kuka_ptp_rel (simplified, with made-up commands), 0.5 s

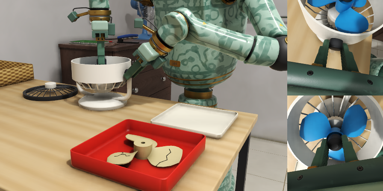R joints 114 1 -114 77 134 -83 126, 502 29 896, 0 0 -100, -53 -85 0, 28. L joints 36 46 -34 120 91 -77 1, 460 131 861, 28 -65 -71, -92 -40 0, 25. Torso joints 249. Base. Camera 969 819 1031, -61 -75 -27, -78 63 0

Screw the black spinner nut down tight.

R: PTP_REL {A1 -1.96, A2 0.65, A3 2.98, A4 -0.12, A5 -1.97, A6 -2.88, A7 -12.50}
R: GRIP(39.1)
L: PTP_REL {A1 0.05, A2 -0.06, A3 -0.04, A4 -0.08, A5 0.00, A6 -0.03, A7 0.00}
L: GRIP(15.4)
